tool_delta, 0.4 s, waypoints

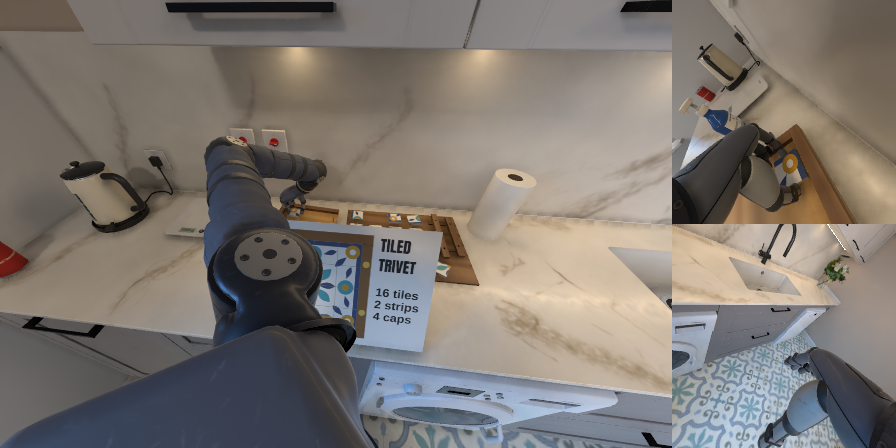R 521 322 -330, 0 100 0, 91 0 41, 96, tips 15 -12 123, 21 106 124, 4 106 125, -13 107 122, -28 104 102. L -165 568 687, 0 100 0, 98 0 -21, 28, tips 16 -17 124, 16 -75 125, 6 -46 62, -10 -43 56, -22 -42 51. Base. Head 66 43. Camera 600, 0 68 73, 100 0 0

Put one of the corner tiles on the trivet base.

R500500500 L503501501500500500485t501485497i501515497m500500500r500501500l500500500
